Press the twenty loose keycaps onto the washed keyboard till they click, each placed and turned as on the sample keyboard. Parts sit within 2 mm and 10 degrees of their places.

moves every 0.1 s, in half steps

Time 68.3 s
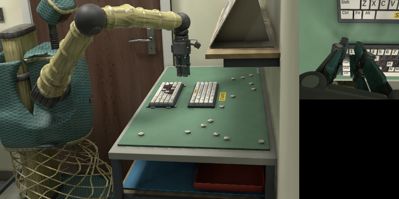C519 R528627710500600500457500410016e440548630

R456532436499458503500e467536428
R471530457499472503500e482528452
R486528480498486501500e494518477
R497522495
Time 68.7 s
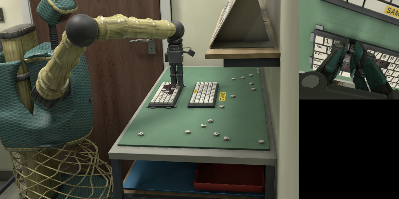C519 R521634700499600500479499402016e435555619

R500514500
hold
R500502500
hold
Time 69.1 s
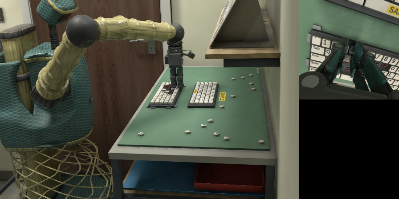C519 R521636699499600499479499402016e436555619

hold
R498500501500500500510
hold
R501500502500500500506
hold
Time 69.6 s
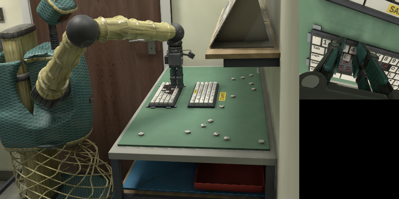C519 R521636700499600499479499402025e436555619

R500498500
R500492500
R503490501499500496504
R506492501498500489500
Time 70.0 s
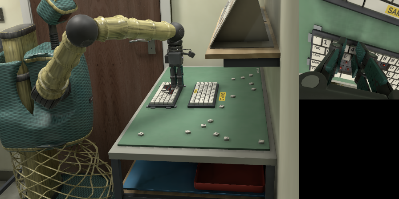C519 R521635699499600499479499402022e435554619

R504494499496500488500
hold
hold
hold
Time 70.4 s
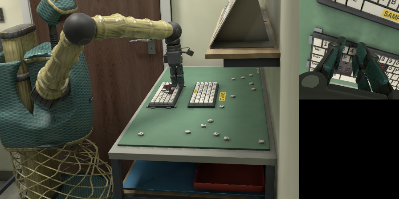C519 R522634699506600497479499402026e433553619

hold
hold
R501500502500500500474
hold
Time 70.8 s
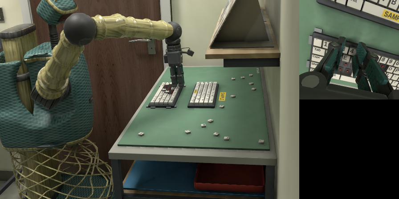C519 R522634699506600498479499402019e434553619

hold
hold
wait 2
R500502500
R500510500
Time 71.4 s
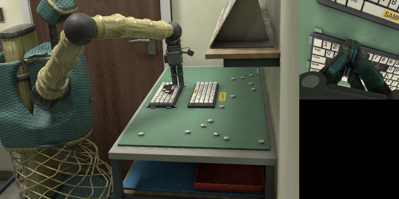C519 R522634699506600498479499402000e434553619

R500516500
R498522501e505510494
R500524500e508512494
R501532502
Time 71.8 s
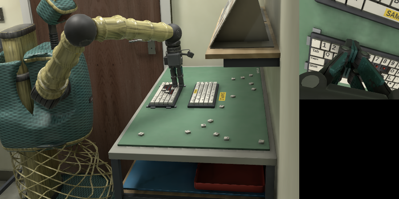C519 R522636699506600498479499402000e434554619

R501536502
hold
hold
R500504500
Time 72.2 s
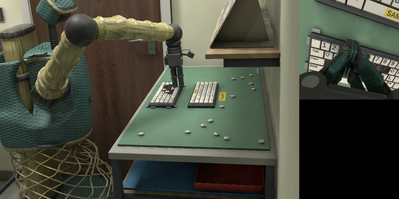C519 R522636699505600498479499402000e435554619

R502474499499498496524e486494497
R513454494499494491500e485492496
R526448485499490488500e487494495
R554464470498480482500e494506487
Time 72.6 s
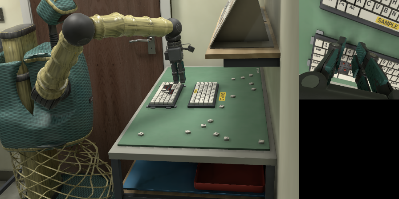C519 R524630698508600498482499402024e432553618

R581476456496472473500e499520477
R595486447498468470500e500532468
R598492445500468468500e501542463
R598496442502468467500e502550460
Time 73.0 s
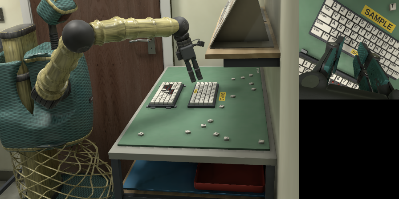C519 R544625687529596501505499400030e433560612

R598498442505468468500e502556457
R596504441506468467500e505564455
R596512441507468468500e508570455
R588524444508468470500e510574459
